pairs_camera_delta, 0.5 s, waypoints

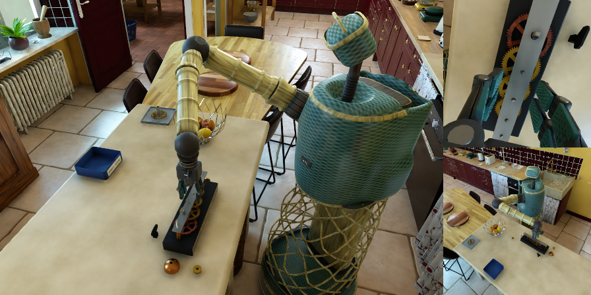R -115 174 1236, 0 79 61, -97 -15 20, 52. Base. Camera 1037, 0 -79 -61

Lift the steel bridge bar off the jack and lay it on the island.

position x=-1 y=+12 z=+9 rotation rx=-0.1 ry=+0.0 rz=+0.1 | base forward=+0 left=+0 turn_left=+0.0
